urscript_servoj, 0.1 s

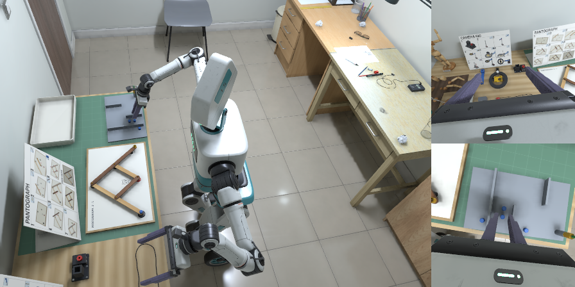R joints 39 95 -55 113 -99 54 17, 423 -466 69, 36 3 -93, 10 -100 0, 28. L joints -30 65 84 124 -93 89 12, 381 503 377, 83 0 -56, 3 -100 4, 128. Torso joints 304. Base. Camera 299 891 1510, -17 -60 -78, -98 17 8
servoj([0.6824, 1.6553, -0.9563, 1.9659, -1.7247, 0.9423, 0.2909]) # right
rq_move(199) # right
servoj([-0.5233, 1.1300, 1.4639, 2.1696, -1.6235, 1.5551, 0.2132]) # left
rq_move(0) # left
set_torso([0.304])
set_base([0.000, 0.000, 0.0000])

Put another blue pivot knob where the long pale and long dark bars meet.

servoj([0.6754, 1.6412, -0.9603, 1.9587, -1.7466, 0.9443, 0.3047]) # right
set_base([0.000, 0.000, 0.0002])
